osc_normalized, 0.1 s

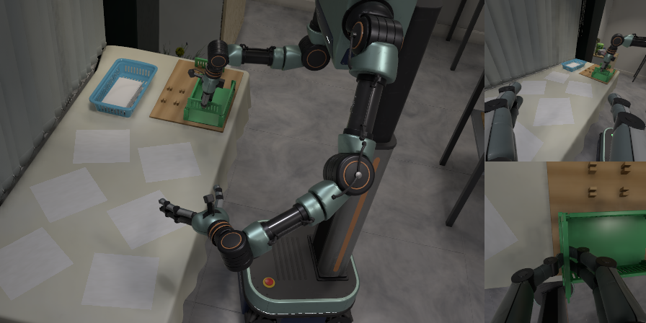R 418 -236 850, 12 -14 -98, -28 -95 11, 0, tips 0 -7 144, 12 7 146, -12 6 146. L 490 382 1027, 38 -89 -23, -92 -40 1, 126, tips 0 75 145, 12 -74 147, -12 -74 147. Base. Camera 559 1332 2064, -14 -72 -68, -99 9 11

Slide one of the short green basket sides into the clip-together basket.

[0.002, 0.003, -0.029, 0.000, 0.000, 0.000, 0.99, 0.000, 0.000, 0.000, 0.000, 0.000, 0.000, 0.000, 0.000, 0.000, 0.000, 0.000, 0.000, 0.000, 0.000, 0.000, -1.00, 0.000, 0.000, 0.000, 0.000, 0.000, 0.000, 0.000, 0.000, 0.000, 0.000, 0.000, 0.000]
